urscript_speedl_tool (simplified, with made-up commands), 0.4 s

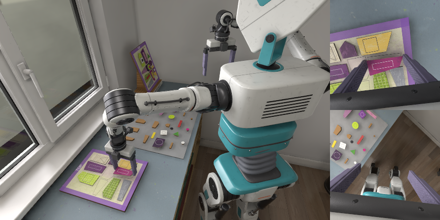R 259 439 935, 0 100 0, 98 0 20, 128. L -226 784 589, 0 100 0, 94 0 -35, 96. Base. Camera 1590, -2 59 81, 100 4 0

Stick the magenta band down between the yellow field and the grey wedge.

right: speedl(in_tool([0.000, 0.000, 0.000, 0.00, 0.00, 0.00]), a=5)
right: rq_move(0)
left: speedl(in_tool([0.001, 0.000, 0.025, 0.00, 0.00, 0.00]), a=5)
left: rq_move(72)
set_base([0.000, 0.000, 0.000])
